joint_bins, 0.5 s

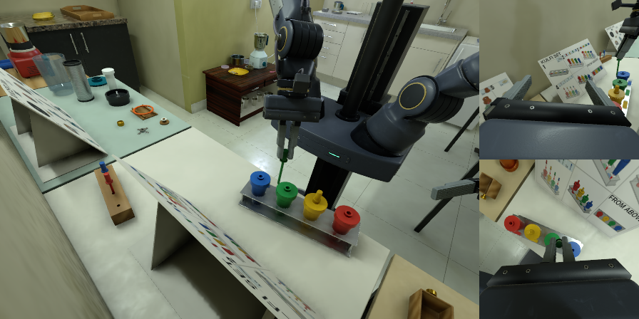R joints -20 31 16 105 -36 38 15, 457 30 1019, 30 26 -92, 67 -74 1, 11. L joints 51 16 -2 120 83 76 8, 435 340 1078, 82 -57 -7, -56 -75 -35, 110. Torso joints 533. Base. Camera 830 218 1329, -58 -50 -64, -68 73 5

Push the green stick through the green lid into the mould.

119 128 128 134 125 124 138 0 128 128 128 128 128 128 128 255 128 128 128 128
